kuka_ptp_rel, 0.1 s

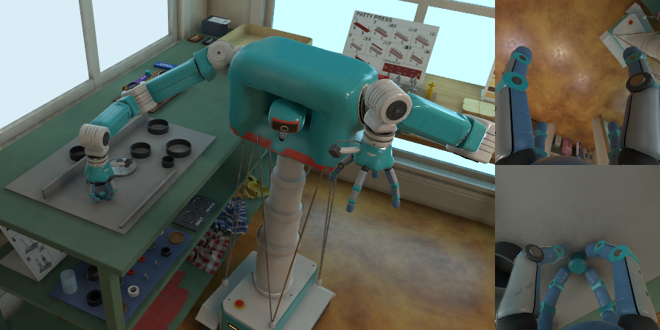R joints 41 48 -31 80 59 -97 14, 509 -389 20, 0 -1 -100, 99 17 0, 32, tips 0 -23 123, 23 0 123, 0 22 123, -22 0 123. L joints 88 80 -53 97 -72 113 -47, 422 370 367, 1 0 -100, 1 -100 0, 126, tips 0 73 123, 73 0 123, 0 -73 123, -73 0 123. Torso joints 475. Base. Camera 1253 563 987, -70 -41 -58, -55 83 7

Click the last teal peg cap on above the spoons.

R: GRIP(23.0)
R: SET_thumb({thumb_x 0.0, thumb_y 2.8, thumb_z 0.0})
R: SET_index({index_x -2.6, index_y 0.0, index_z 0.0})
R: SET_middle({middle_x 0.0, middle_y -2.6, middle_z -0.1})
R: SET_ring({ring_x 2.6, ring_y 0.0, ring_z -0.1})
